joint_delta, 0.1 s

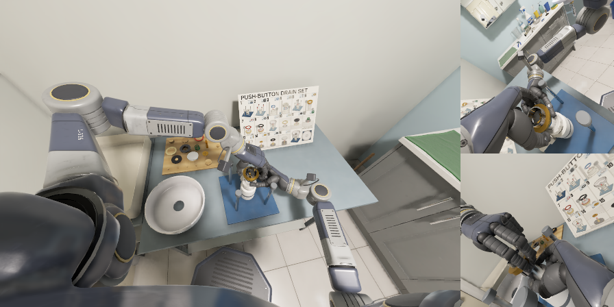R joints 67 16 -78 86 99 -67 -3, 406 5 138, -42 90 -14, 91 42 0, 15, tips 14 26 124, 15 66 125, 7 45 62, -10 43 56, -22 42 51. L joints 37 95 -102 106 101 -42 -17, 402 10 182, 0 0 -100, -17 99 0, 58, tips 16 -10 124, 24 -83 125, 6 -83 125, -10 -41 62, -21 -39 57. Torso joints 628. Base. Head 13 52. Camera 107 18 662, 60 14 -79, 23 -97 0

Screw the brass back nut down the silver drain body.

R500497500490501499489485t501522494i503481494m500500500r500500500l501499500 L495538458558319556808500t500500500i499500500m500500500r500500502l501500502 T506 B500500500
